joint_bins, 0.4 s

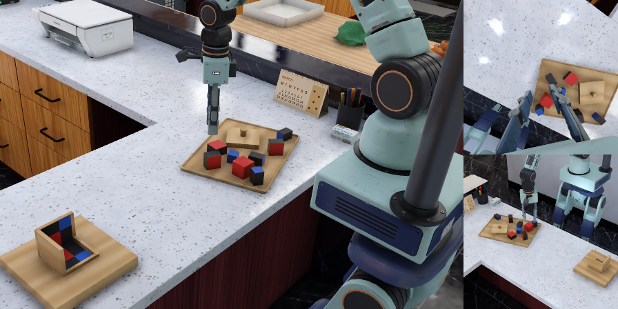R joints 9 37 9 106 -9 38 -41, 508 -15 167, -1 0 -100, 72 -69 -1, 44. Torso joints 412. Base. Camera -278 881 793, 53 -67 -52, -75 -65 7

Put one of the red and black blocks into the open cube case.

144 152 135 114 110 120 80 80 128 128 128 128
